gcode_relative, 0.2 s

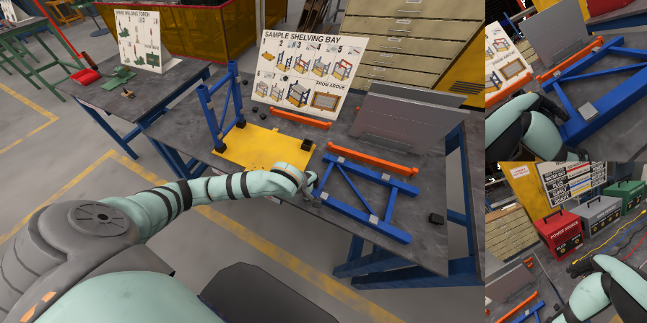R 381 -349 1170, 49 66 -57, 59 -73 -34, 81, tips 13 -10 103, 18 89 104, 3 90 105. L 472 35 757, -2 -30 -95, -100 6 0, 31, tips 13 -9 105, 13 -69 105, 5 -37 62. Base. Head 32 43. Camera 165 42 1293, 47 38 -80, 51 -85 -11

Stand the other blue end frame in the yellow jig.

T2 G91 G1 X-0.3 Y-0.1 Z-0.5 A0.0 B0.0 C0.0 S30.4
T2 M100 (thumb) 0.1 -1.9 0.0
T2 M100 (index) 0.0 1.6 0.0
